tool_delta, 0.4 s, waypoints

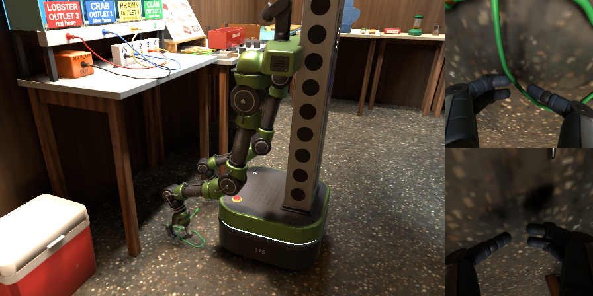R -36 1076 1629, 1 97 23, -88 -11 47, 22, tips 0 -20 130, 12 20 130, -12 19 131. L -212 1076 1270, -18 97 -14, 90 11 -41, 23, tips 0 21 129, 12 -20 131, -12 -19 131. Base. Camera 1108, 0 42 91, 100 -1 0

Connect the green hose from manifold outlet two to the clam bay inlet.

R500500500499501499500t500501500i500499500m500499500 L527500495500500500501t500500500i500499500m500499500 B501523500
